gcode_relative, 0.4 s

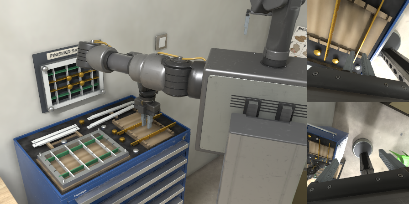R 489 12 497, 0 0 -100, 0 -100 0, 110. L 330 431 82, 0 0 -100, -40 -92 0, 20. Base. Camera -797 114 850, 85 22 -49, 26 -96 3

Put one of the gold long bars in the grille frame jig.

T2 G91 G1 X24.3 Y-22.8 Z-20.0 A0.3 B-0.2 C-7.7 S20.2
